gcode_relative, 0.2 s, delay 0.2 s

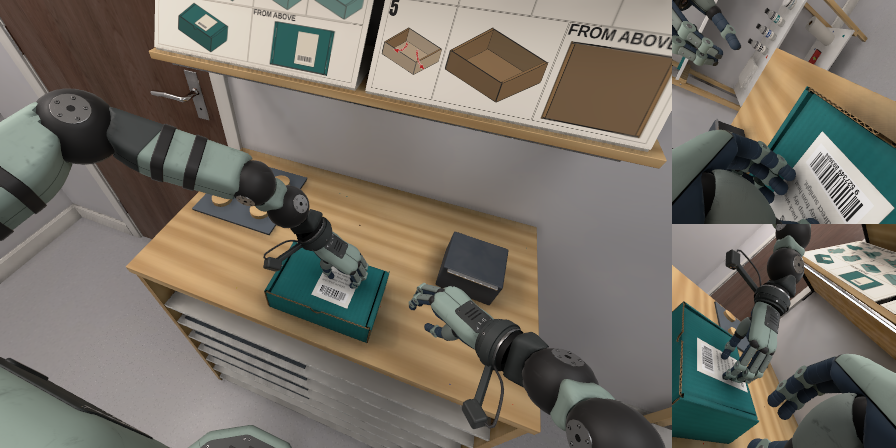R 421 -301 149, 25 37 -89, 53 72 45, 27, tips 13 19 105, 20 59 106, 5 59 105, -9 34 55. L 477 -139 77, 12 0 -99, -2 100 0, 33, tips 12 -17 104, 17 -64 105, 4 -61 105, -10 -63 102. Base. Camera 139 -248 645, 62 23 -75, 37 -93 2

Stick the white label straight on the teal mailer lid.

T1 G91 G1 X0.0 Y0.0 Z0.0 A0.0 B0.0 C0.0 S27.3
T2 G91 G1 X-3.1 Y0.0 Z12.6 A0.0 B0.0 C0.0 S32.2
T2 M100 (thumb) -0.3 10.9 3.1
T2 M100 (index) 0.8 -4.1 1.4
T2 M100 (middle) 0.0 -2.4 1.3
